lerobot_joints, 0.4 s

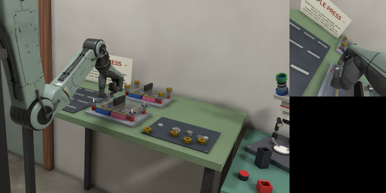R joints 8 3 122 -3 -87 4, 565 -61 42, 2 -1 -100, 97 -23 2, 17, tips 23 30 129, 23 80 130, 8 52 81, -14 50 72. Torso joints 601. Camera -491 -542 431, 91 27 -31, 31 -95 8
{"j1.pos": 8.0, "j2.pos": 2.9, "j3.pos": 121.8, "j4.pos": -3.3, "j5.pos": -86.9, "j6.pos": 4.1, "grip.pos": 15, "thumb_x.pos": 22.5, "thumb_y.pos": 30.0, "thumb_z.pos": 129.0, "index_x.pos": 23.2, "index_y.pos": 79.9, "index_z.pos": 130.5, "middle_x.pos": 8.0, "middle_y.pos": 52.5, "middle_z.pos": 81.3, "ring_x.pos": -13.5, "ring_y.pos": 49.9, "ring_z.pos": 72.1, "t1.pos": 601.2}

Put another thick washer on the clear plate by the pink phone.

{"j1.pos": 8.0, "j2.pos": 3.1, "j3.pos": 122.0, "j4.pos": -3.3, "j5.pos": -87.3, "j6.pos": 4.1, "grip.pos": 15, "thumb_x.pos": 22.5, "thumb_y.pos": 30.5, "thumb_z.pos": 128.8, "index_x.pos": 23.0, "index_y.pos": 82.2, "index_z.pos": 130.6, "middle_x.pos": 8.0, "middle_y.pos": 52.1, "middle_z.pos": 88.3, "ring_x.pos": -13.5, "ring_y.pos": 49.0, "ring_z.pos": 78.5, "t1.pos": 601.2}
